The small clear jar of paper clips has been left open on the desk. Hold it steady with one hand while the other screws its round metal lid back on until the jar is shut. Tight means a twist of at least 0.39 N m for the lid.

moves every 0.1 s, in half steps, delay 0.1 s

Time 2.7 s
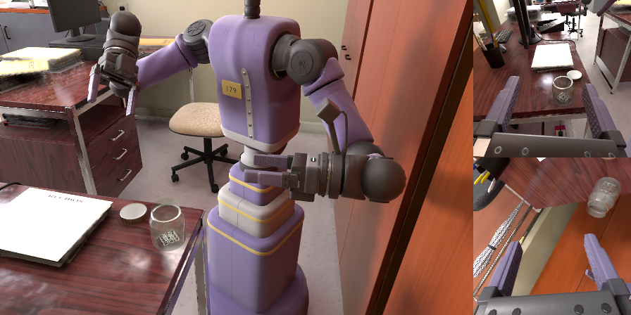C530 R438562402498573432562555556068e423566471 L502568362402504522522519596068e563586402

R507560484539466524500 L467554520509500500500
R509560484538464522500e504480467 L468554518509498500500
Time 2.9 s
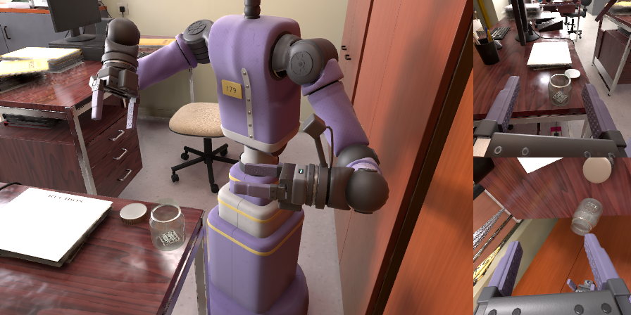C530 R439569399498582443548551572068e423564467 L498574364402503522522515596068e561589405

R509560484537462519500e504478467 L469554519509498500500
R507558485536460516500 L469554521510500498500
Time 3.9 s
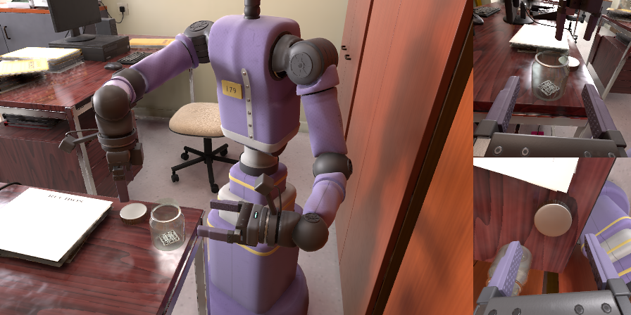C530 R442602393500600500480500598068e433561448 L483599371402500521521501598068e552596413

R500516504 L497504507
R501504503500500500500
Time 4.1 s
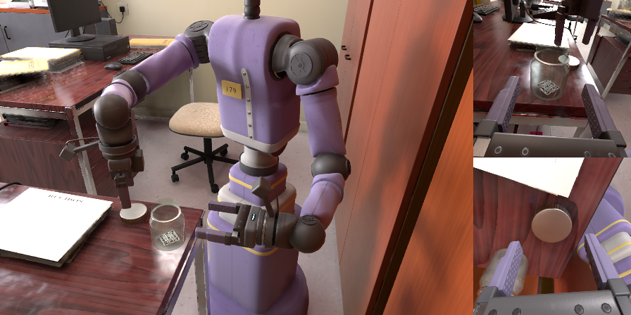C530 R442604393500600500479500598068e433562449 L483600372402500521521500598068e552597414

hold
R501498503
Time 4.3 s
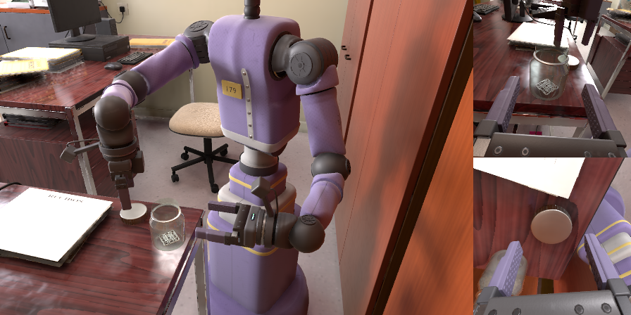C530 R442604393500600500479500598068e433562448 L483600372402500520520500598068e552597414

hold
L499498502
R500498504
R501498507
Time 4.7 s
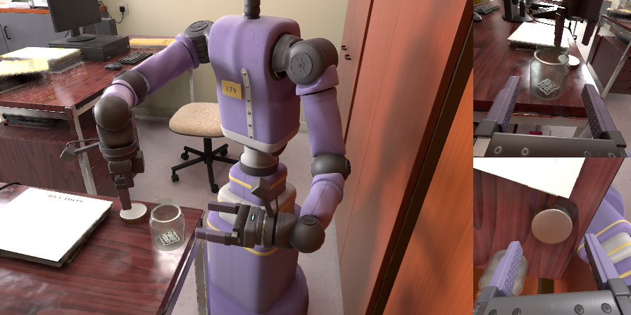C530 R442604393500600500480500598068e433562449 L483600371402500521521500598068e552596414

hold
R500498504
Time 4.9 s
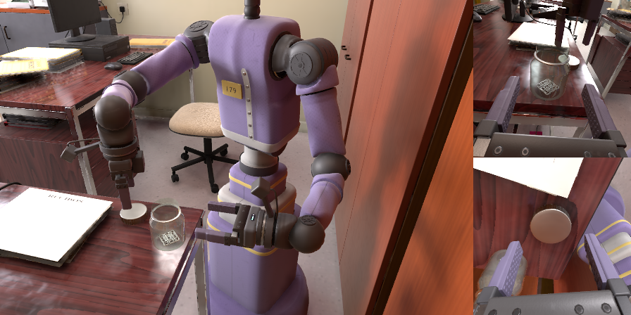C530 R442604393500600500480500598068e433562449 L483600371402500520520500598068e552596414

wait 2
R501506503 L491504505
R503516503 L481512507
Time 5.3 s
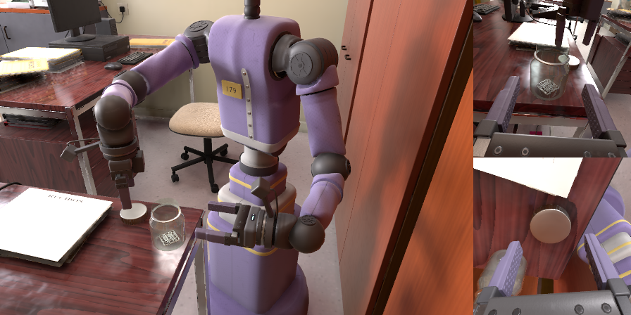C530 R442604393500600500480500598068e433563449 L483600371402500520520500598068e551597413

R504528502 L467518509
R504536500 L457522513499500502500
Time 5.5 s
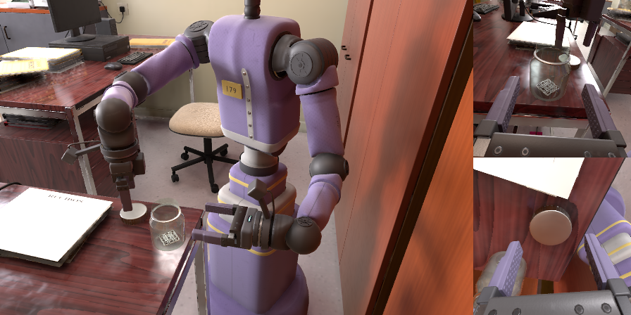C530 R442606393500600500480500598068e434564449 L480602372402500520520500598068e549597414

R504538502 L455518513
R503534503 L460512511
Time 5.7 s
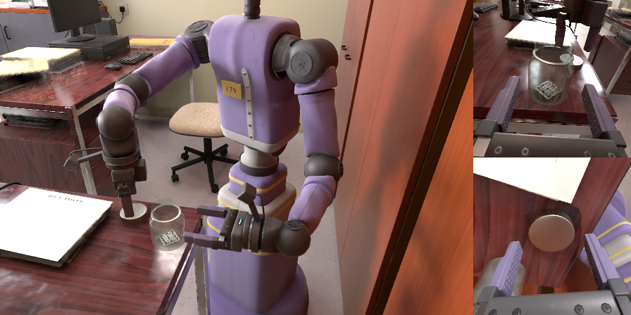C530 R443611393500600500480500598068e435566449 L475604373402499521521500598068e545598414

R501522503 L472506509
R501512503 L483502508
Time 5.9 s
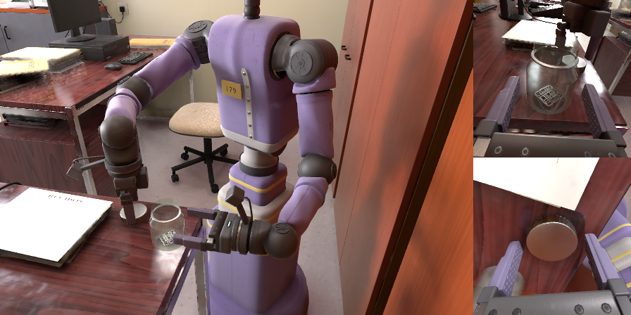C530 R443615393500600500480500598068e436567449 L470606374402499521521500598068e543598414

R500504504
hold
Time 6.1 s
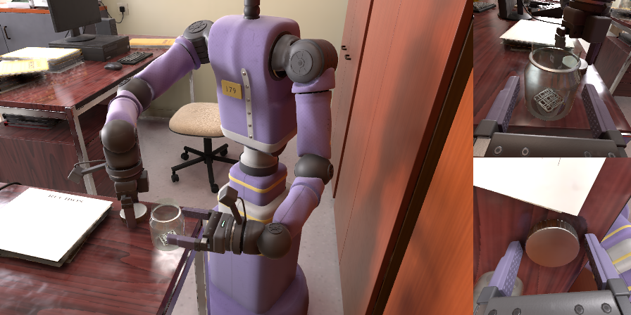C530 R443616393500600500480500598068e436567449 L469606374402499521521500598068e542598414

L501498503
R501498503
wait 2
L500496504
hold
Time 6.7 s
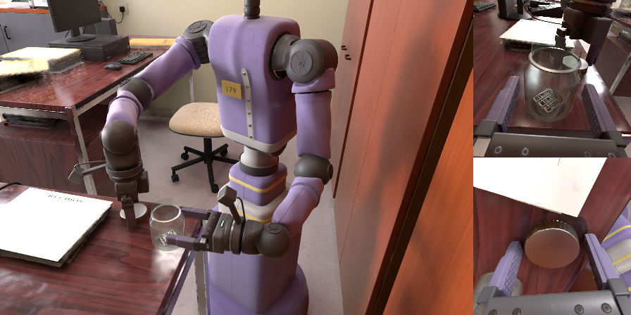C530 R443616393500600500480500598068e436567449 L469606374402500520520500598068e543598414

hold
hold
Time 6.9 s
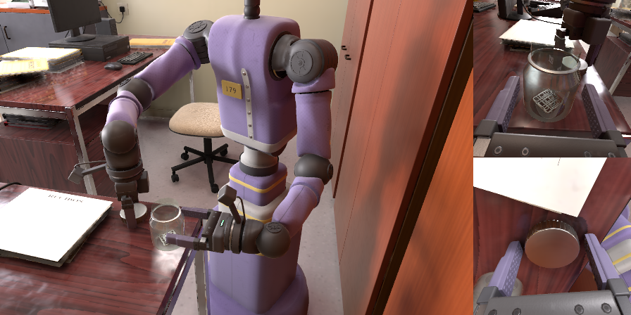C530 R443616393500600500480500598068e436567449 L469606374402500520520500598068e543598414

R501498503500500500460
R501498503500500500460
R500498504498500499460
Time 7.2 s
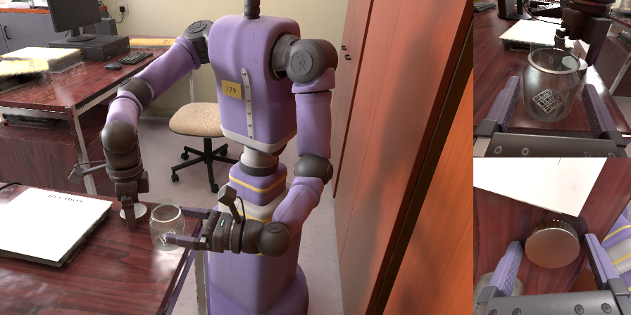C530 R443616393500600500480500598056e436567449 L469606374402500520520500598068e543598414

R500498504498500499460
R500500504500500500490
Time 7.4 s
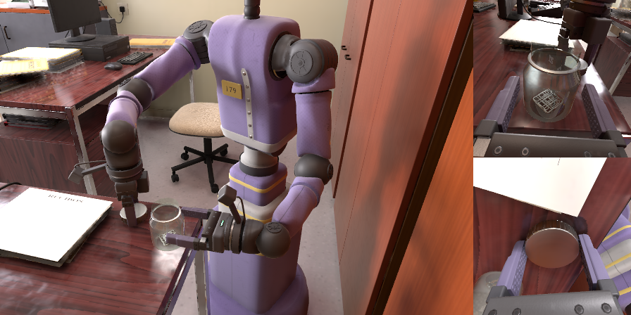C530 R443616393500600500480500598055e435567449 L469606374402500521520500598068e543598414

R501500503500500500490
R501494503500500500490 L501498503
R501486503
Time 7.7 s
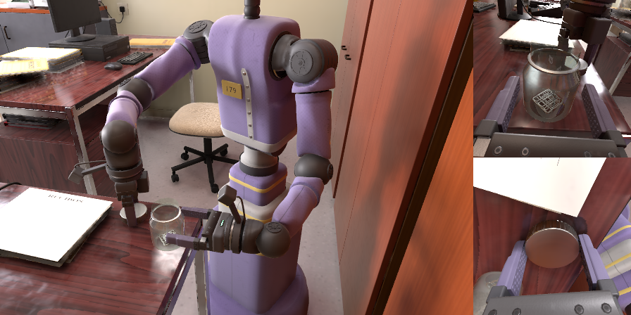C530 R443615393500600500480500598055e435567449 L469606374402500521521500598068e543598414

R501472503500496500500
R504458500500490500500
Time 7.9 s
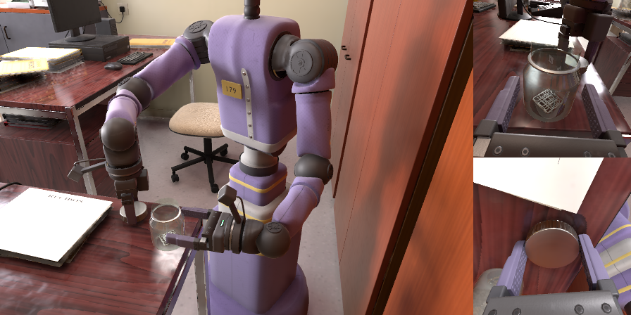C530 R443613393500600500478500598055e435566449 L469606374402500521521500598068e543598414

R511448496500478500500 L498498504
R518442490500462500500 L494498504
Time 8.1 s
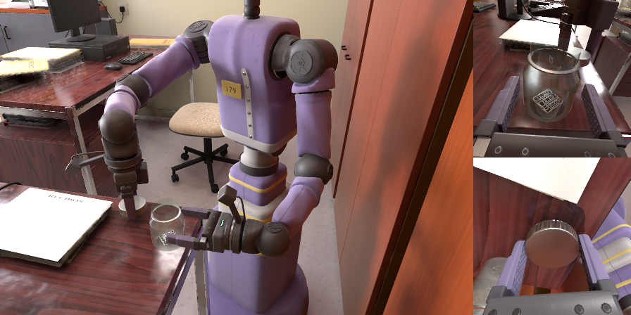C530 R444607392500600500471500596055e435563448 L469606375402500521521500598068e543598414

R522442486500452500500 L487498505
R525442483500446500500 L481498507
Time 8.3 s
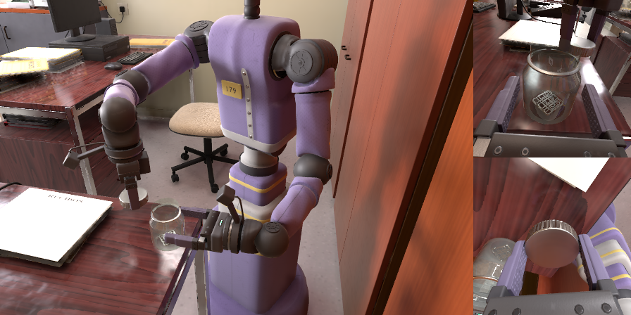C530 R446601390500600500454500589055e435559445 L467606375402500521521500598068e542598414

R529448480500444500500e523472469 L480496506
R536458474500444500500 L479496508
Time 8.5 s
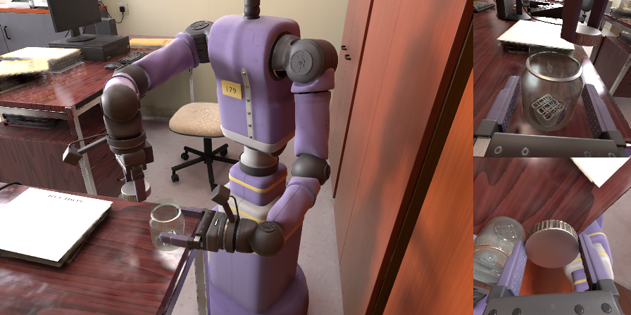C530 R449595388500600500435500576055e437556442 L465606375402500521521500598068e540598414

R542470471500446500500 L479498508
R545482468498446499500 L479498508
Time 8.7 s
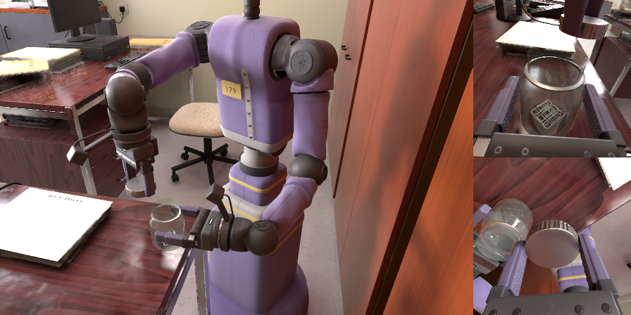C530 R454591384500600500421500561055e441553438 L463606376402500521521500598068e539598414

R545492468498448499500 L481498507
R544498470498450499500 L489498506
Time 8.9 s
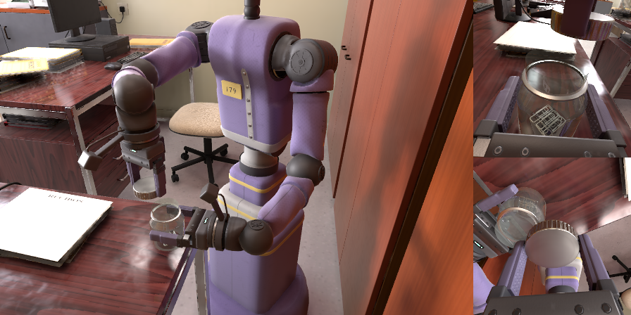C530 R459591380500600500410500544055e447551434 L460606376402500520520500598068e537598414

R538500475497458501500 L493498506
R527502484499472502500
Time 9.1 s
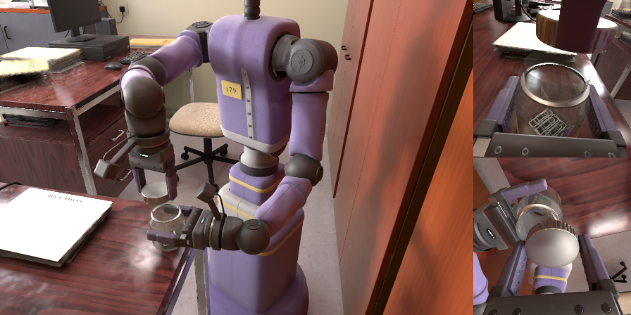C530 R464591376500600500404500528055e452549432 L460606376402500521521500598068e537598414

R514500493500484500500
hold
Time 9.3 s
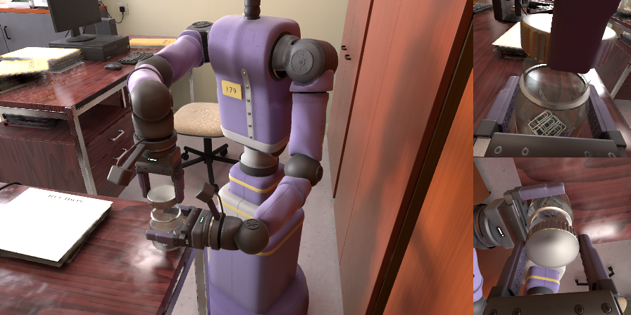C530 R465591375500600500402500521055e455548430 L460606376402500521521500598068e537598414

hold
hold
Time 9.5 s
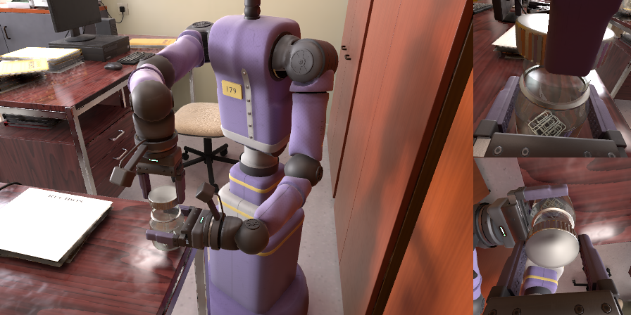C530 R465591375500600500402500521055e455548430 L459606376402500521521500598068e537598414

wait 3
R501500507
hold
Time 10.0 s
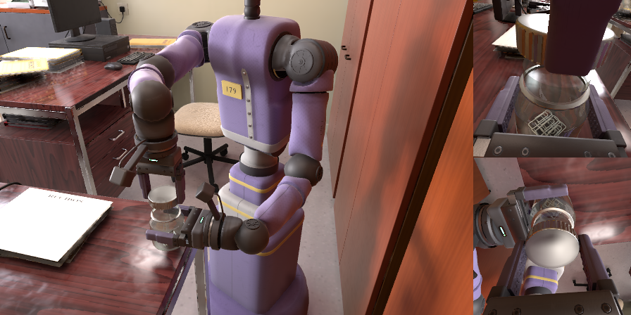C530 R465591375500600500402500521055e454549431 L460606376402500521521500598068e537598414

hold
hold
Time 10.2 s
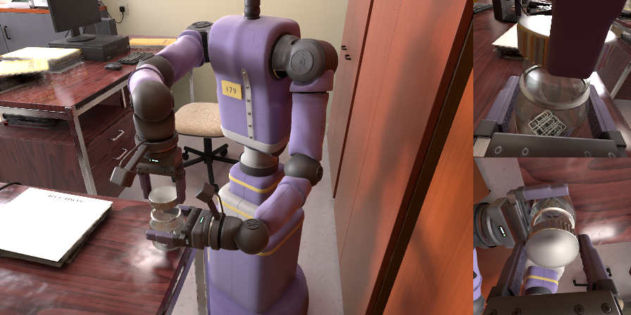C530 R465591375500600500402500521055e454549431 L460606376402500521521500598068e537598414

L501498503501500498460
L501498503501500498460
L499498502500500500460
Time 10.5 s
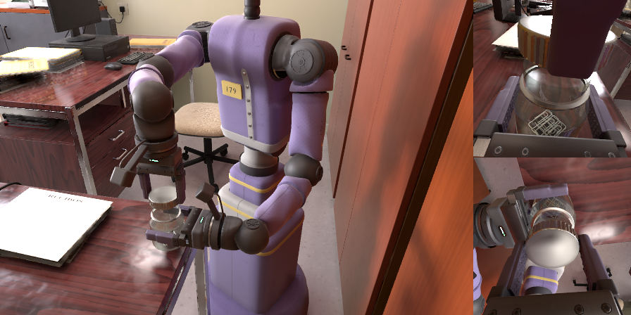C530 R465591375500600500402500521055e454549431 L460606376402500521521500598067e537598414

L499498502500500500490
R499500506 L500498504500500500490
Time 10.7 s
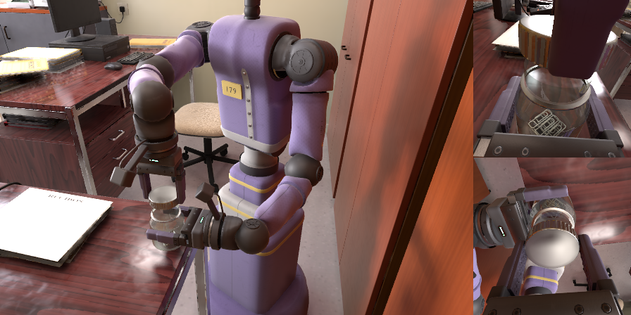C530 R465591375500600500402500521055e454549431 L459606376402500521521500598064e537598413

R500504504 L500498504500500500490
R500508504
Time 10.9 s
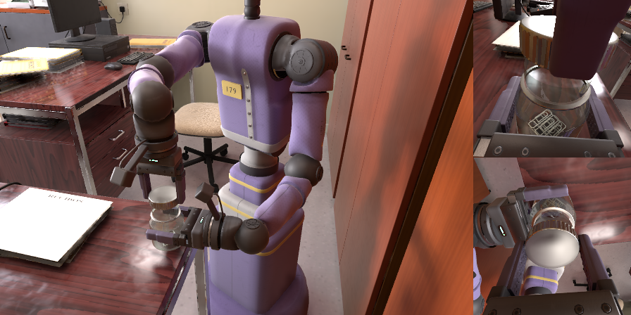C530 R465592375500600500402500521055e454549431 L459606376402500521521500598064e537598414

R500514504
R499516506
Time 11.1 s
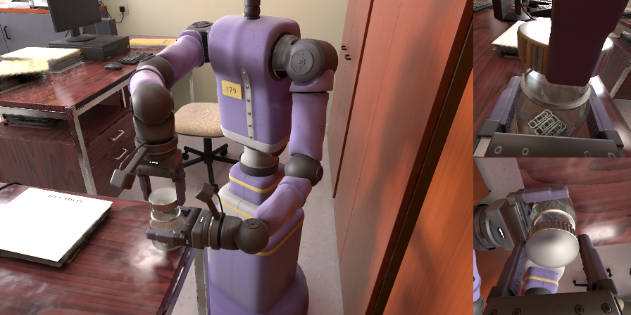C530 R465593375500600500402500521055e455550431 L459606376402500521521500598064e537598414

R499514506
R500514504
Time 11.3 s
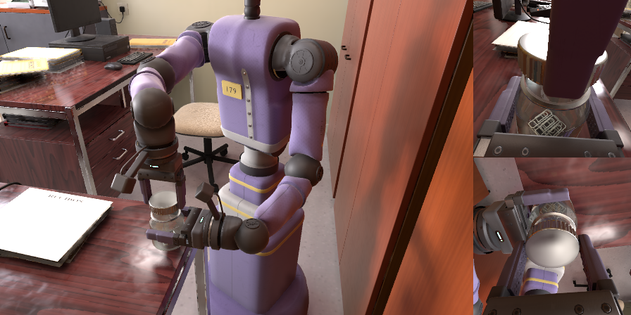C530 R465594375500600500402500521055e455550431 L459606376402500521521500598064e537598414

R500512504
R502504505499508502500
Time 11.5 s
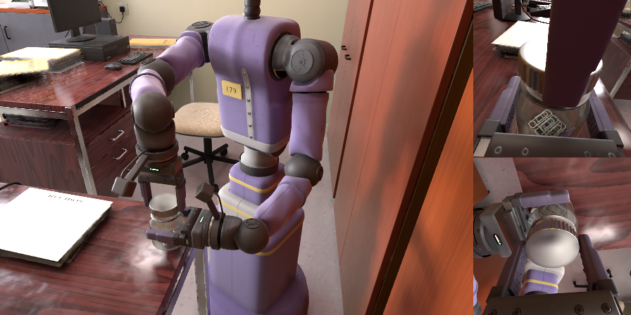C530 R465596375500600500402500521055e455551431 L459606376402500520520499598064e537598414

R502502505498524499500
R500502504498544499500
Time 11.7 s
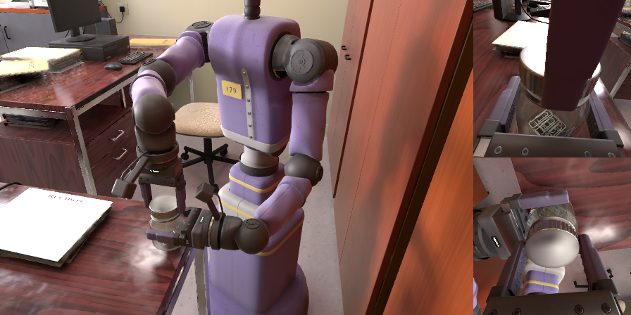C530 R465596375499600500403499526055e455551431 L460606376402500521521500598064e537598413

R500502504500566500500
R500502504500584500500
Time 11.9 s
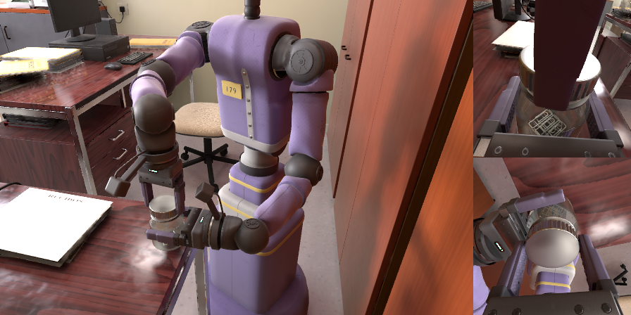C530 R465596375500600500411500545055e455551431 L460606376402500521521500598064e537598413

R499502506498598499500
R501502507498606499500
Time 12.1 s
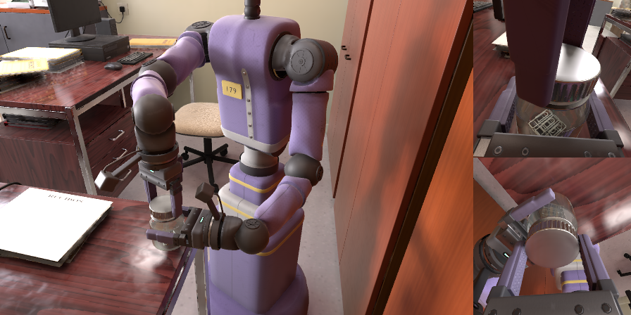C530 R465596375500600500431500572055e455552431 L460606376402500521521499598064e537598413

R501502507500608500500
R501502507500606500500e512512499
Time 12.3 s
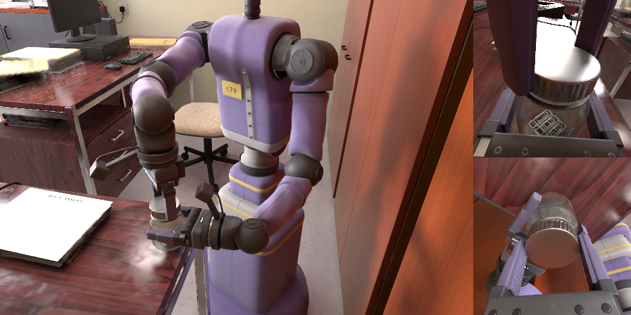C530 R465597375500600500465500594055e455552431 L460606376402500521521500598064e537598414

R501502507500606500500
R501502507500608500500
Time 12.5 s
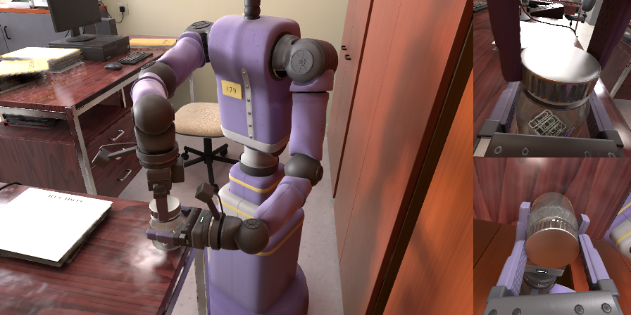C530 R465597375500600500505500600055e456553431 L460606376402500521521500598064e537598414

R501502507500608500500
R501502507500608500500
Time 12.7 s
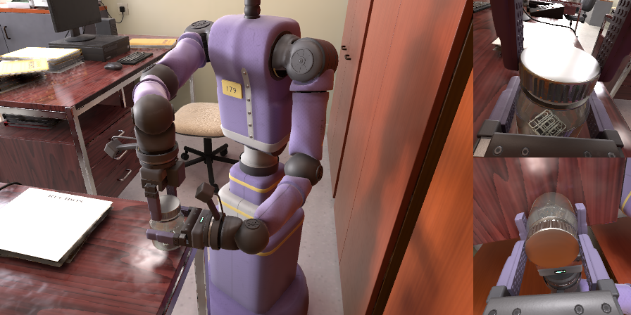C530 R465597375500600500545500589055e456554431 L460606376402500521521500598064e537598414

R501502507500606500500
R502502505500608500500
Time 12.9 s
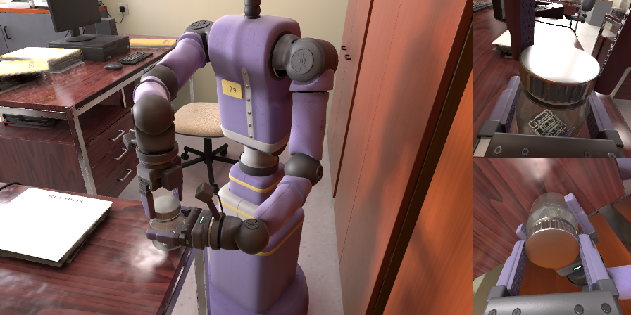C530 R465597375500600500577500564055e456554431 L460606376402500521521500598064e537598414

R502500505500608500500
R502500505500608500500
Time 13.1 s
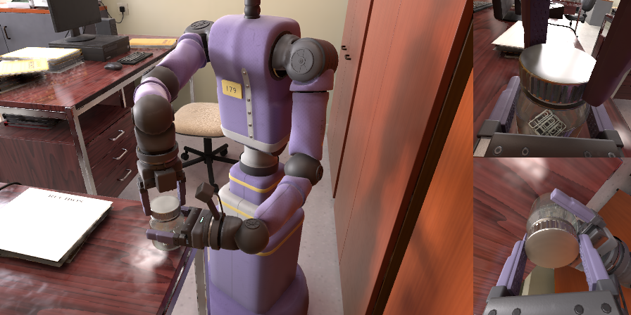C530 R465597375500600501596500528055e457555431 L460606376402500521521499598064e537598413

R502500505500608500500
R502500505500608500500
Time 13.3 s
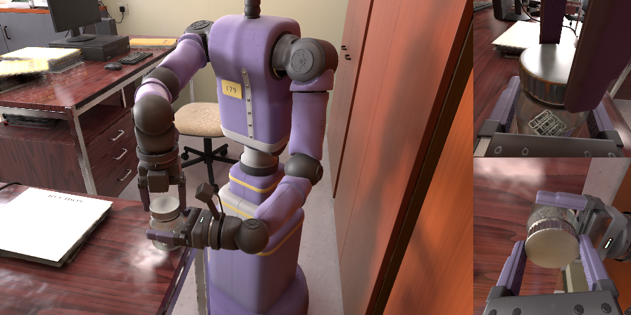C530 R465597375500600500599500488055e457555431 L459606376402500521521499598064e537598414

R502500505500606500500e501496498
R502500505500606500500
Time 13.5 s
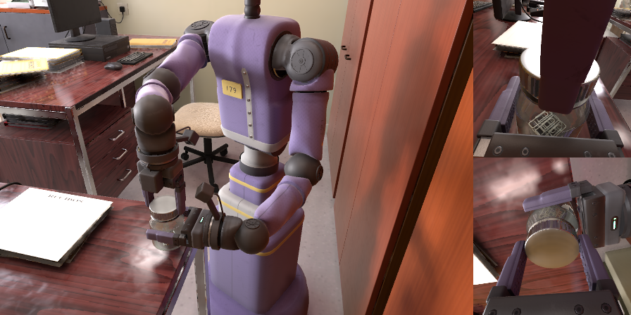C530 R465597375500600500586500449055e457555431 L459606376402500521521499598064e537598414

R502500505500608500500
R502500505500602500500
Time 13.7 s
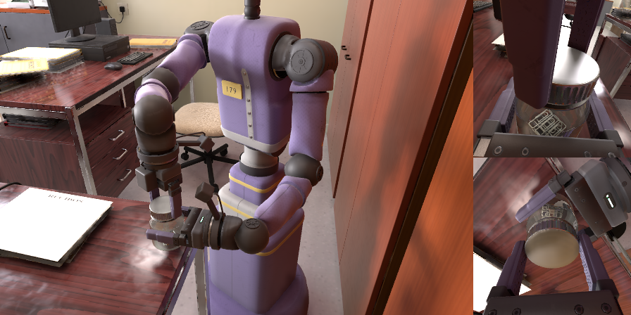C530 R465597375500600500559500419055e457556431 L460606376402500521521500598064e537598414

R502500505500594500500
R502500505500580500500
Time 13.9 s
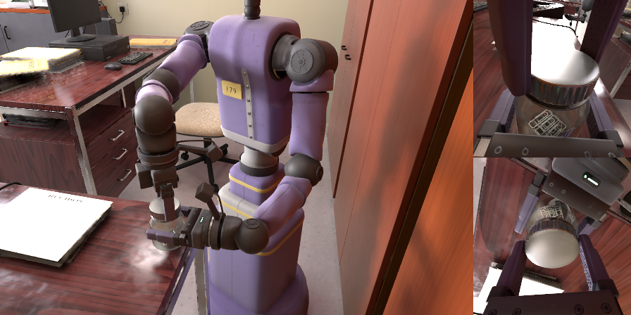C530 R465597375500600500524500403055e457556431 L460606376402500521521500598064e537598414

R502500505500564500500
R502500505500550500500e503490497
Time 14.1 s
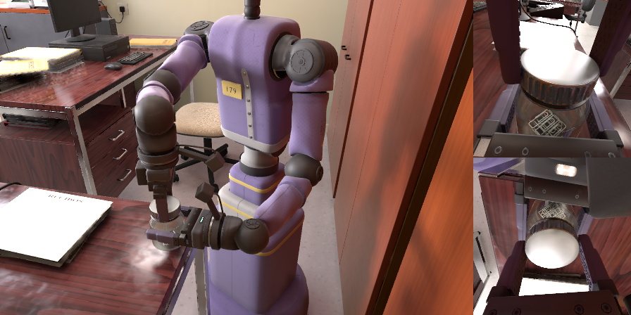C530 R465597375500600500496500400055e458557431 L460606376402500521521500598064e537598414

R502500505500538500500
R500500504500528500500
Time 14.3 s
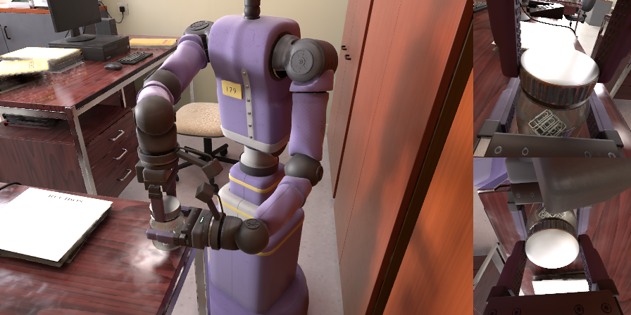C530 R466597375500600500478500402055e457556431 L460606376402500521521500598064e537598413

R500500504498524499500
R500500504498522499500
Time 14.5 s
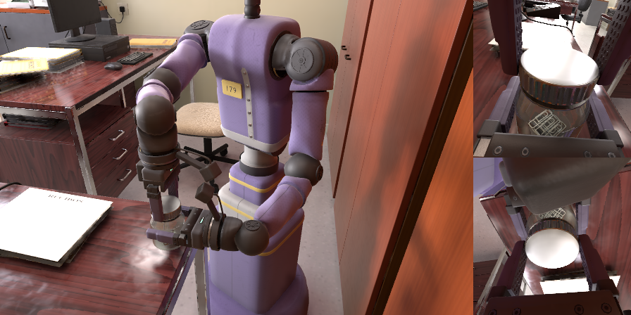C530 R466597375500600500474500404055e457556431 L460606377403500525525499597064e536597412

hold
hold
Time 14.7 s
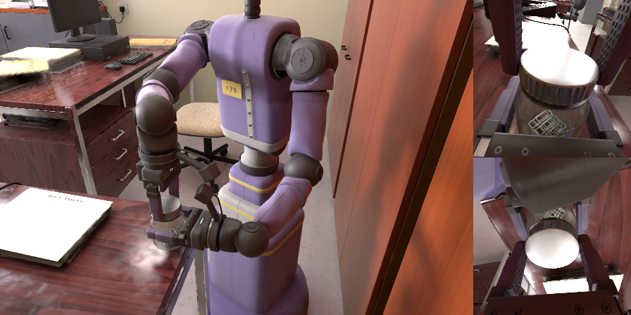C530 R466597375500600500472500404055e457556431 L460606377404500527527499596064e536597411

R499500502500516500513 L497498497499486502510
hold
